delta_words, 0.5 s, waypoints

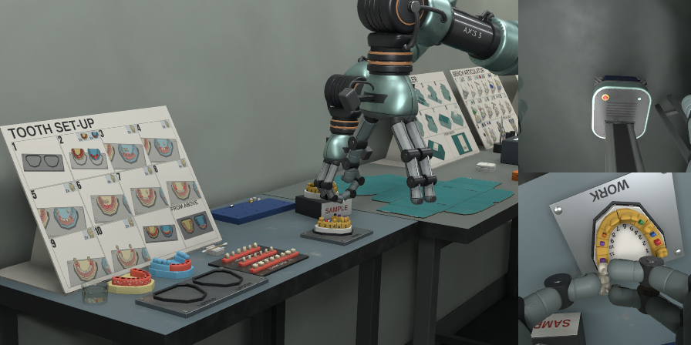R 179 407 1785, -3 100 -2, -78 -3 -62, 4, tips 0 -11 129, 12 10 130, -12 10 131. L 175 233 1148, 0 100 0, -56 0 83, 126, tips 0 75 145, 12 -74 147, -12 -74 147. Base. Camera 1293, 0 19 98, 100 -2 0

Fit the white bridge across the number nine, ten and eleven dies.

R right 6 down 18 near 7 ccw 2 close 4t500505497i500496498m500496498 L left 1 tipaway 0 B500500500
